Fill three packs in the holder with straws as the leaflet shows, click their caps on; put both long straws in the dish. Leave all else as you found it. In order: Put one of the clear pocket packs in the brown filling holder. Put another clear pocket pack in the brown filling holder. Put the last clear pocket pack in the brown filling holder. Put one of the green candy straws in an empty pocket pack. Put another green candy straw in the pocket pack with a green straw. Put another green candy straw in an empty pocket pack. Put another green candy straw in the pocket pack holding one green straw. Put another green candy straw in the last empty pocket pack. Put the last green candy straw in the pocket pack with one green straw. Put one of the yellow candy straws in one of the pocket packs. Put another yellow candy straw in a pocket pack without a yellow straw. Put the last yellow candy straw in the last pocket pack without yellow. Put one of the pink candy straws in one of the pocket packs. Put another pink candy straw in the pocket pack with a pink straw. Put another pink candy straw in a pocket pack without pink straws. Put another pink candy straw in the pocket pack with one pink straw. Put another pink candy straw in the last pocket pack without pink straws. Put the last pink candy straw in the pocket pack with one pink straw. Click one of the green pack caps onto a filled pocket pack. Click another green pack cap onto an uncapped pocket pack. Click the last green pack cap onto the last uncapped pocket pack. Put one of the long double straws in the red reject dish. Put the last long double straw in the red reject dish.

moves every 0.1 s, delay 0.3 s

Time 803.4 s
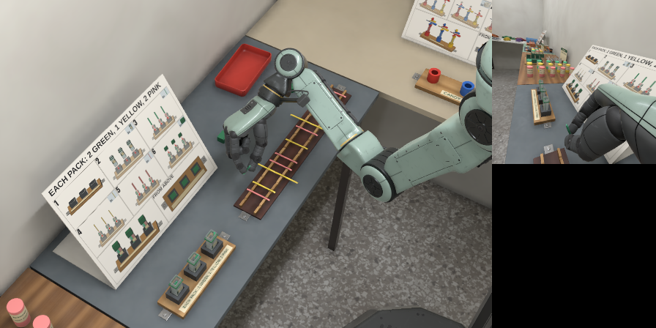C551 R501831513504587450405487470000t519545647i522567649m508553583r487550573e581810492

R471495465487506492500
R474496469489506493500
R481497477492504495500
R489498486495503497500
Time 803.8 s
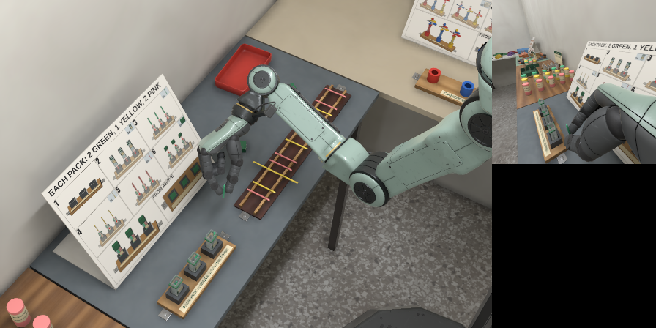C551 R487828495511574434402497481000t519545647i522567649m508553583r487550573e575809489

R495499494
R499500499499501500500
R500500500
hold
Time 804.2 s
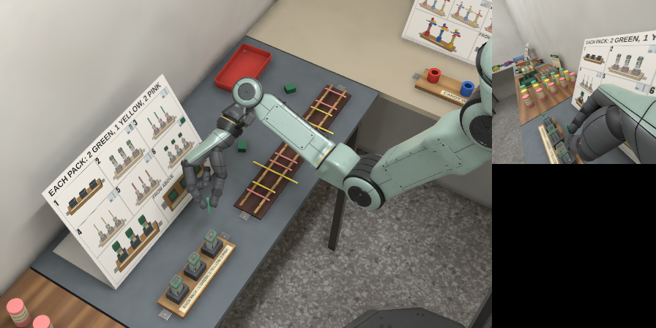C551 R480826486512566426401503486000t519545647i522567649m508553583r487550573e571808486

R500500499
R501501494
R502502489
R503503481
R504505477
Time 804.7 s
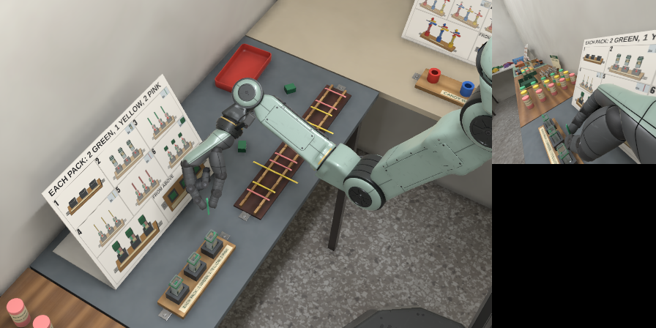C551 R480826485512566425401503486000t519545647i522567649m508553583r487550573e571809486

R503510482
R501513491499500500500
R500516498
R500516500
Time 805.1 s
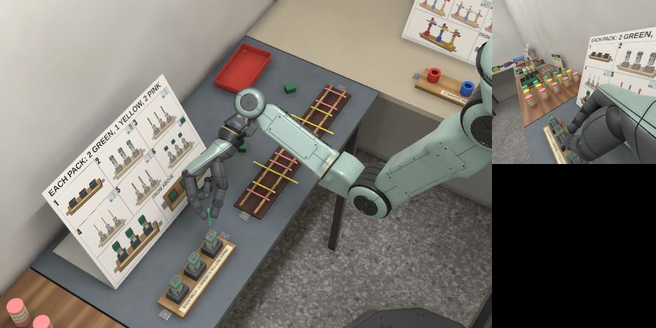C551 R481828478512566426401503486000t519545647i522567649m508553583r487550573e574811481

R500514500
R500510500
R501506500t501499500i500501500m500500501r500500501
Rt500497501i499503501m500499504r500499504
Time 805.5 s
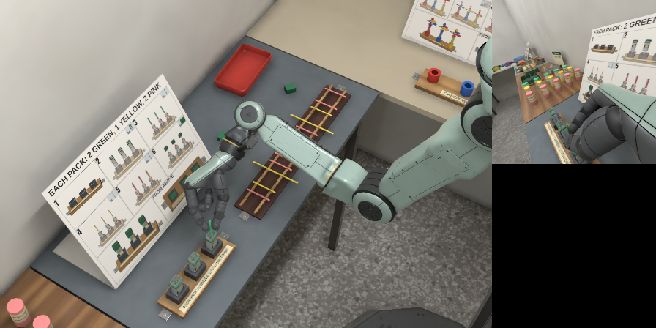C551 R482834476512565425401503486000t519545647i522567649m508553583r487550573e576812480

R500501500t500496501i499505501m500498505r500499506
Rm500499504
R500500500m500500503
Rm500501502r500500501
